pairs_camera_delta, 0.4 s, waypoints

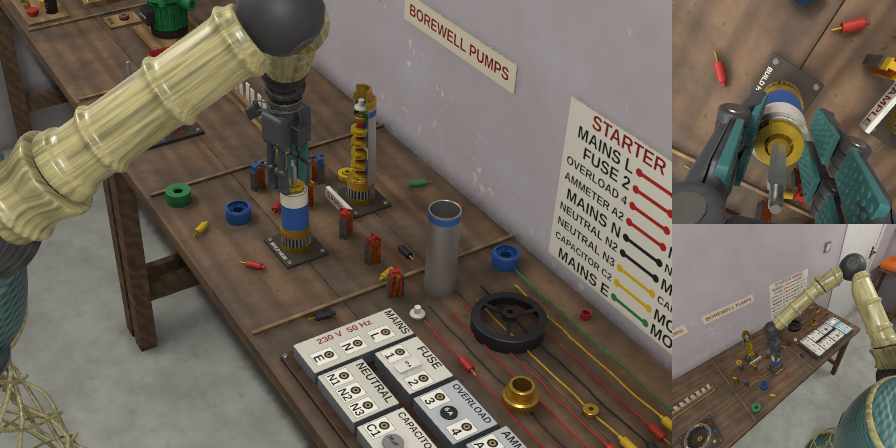R -89 -89 1947, 1 81 59, 71 -42 57, 38. Base. Camera 1248, -1 -80 -59

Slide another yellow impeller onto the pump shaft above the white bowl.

position x=+0 y=+1 z=+1 rotation rx=+0.1 ry=+0.3 rz=+0.5 grip=+16 | base forward=+0 left=+0 turn_left=+0.0
